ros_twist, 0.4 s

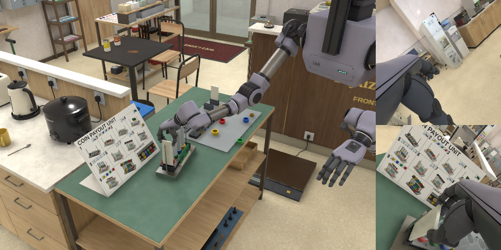R 649 -410 204, 2 -2 -100, 37 -93 3, 42, tips 14 19 124, 24 82 125, 5 69 123, -12 43 56, -28 40 51. L 470 293 367, 34 -3 -94, -94 -3 -33, 96, tips 15 12 123, 26 -105 124, 5 -106 125, -16 -106 122, -40 -102 103. Base. Camera 1349 686 1116, -51 -68 -53, -79 61 -3

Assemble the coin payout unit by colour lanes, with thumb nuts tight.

right_twist: {linear: {x: 0.001, y: 0.002, z: -0.018}, angular: {x: -0.02, y: 0.02, z: 0.00}}
right_gripper: {position: 0.027}
right_thumb: {thumb_x: 0.000, thumb_y: 0.000, thumb_z: 0.000}
right_index: {index_x: 0.000, index_y: 0.000, index_z: 0.000}
right_middle: {middle_x: 0.000, middle_y: 0.000, middle_z: 0.000}
right_ring: {ring_x: 0.000, ring_y: 0.000, ring_z: 0.000}
right_little: {little_x: 0.000, little_y: 0.000, little_z: 0.000}
left_twist: {linear: {x: 0.000, y: 0.000, z: 0.000}, angular: {x: 0.00, y: 0.00, z: 0.00}}
left_gripper: {position: 0.096}
left_thumb: {thumb_x: 0.000, thumb_y: 0.000, thumb_z: 0.000}
left_index: {index_x: 0.000, index_y: 0.000, index_z: 0.000}
left_middle: {middle_x: 0.000, middle_y: 0.000, middle_z: 0.000}
left_ring: {ring_x: 0.000, ring_y: 0.000, ring_z: 0.000}
left_little: {little_x: 0.000, little_y: 0.000, little_z: 0.000}
cmd_vel: {linear: {x: 0.000, y: 0.000}, angular: {z: 0.000}}
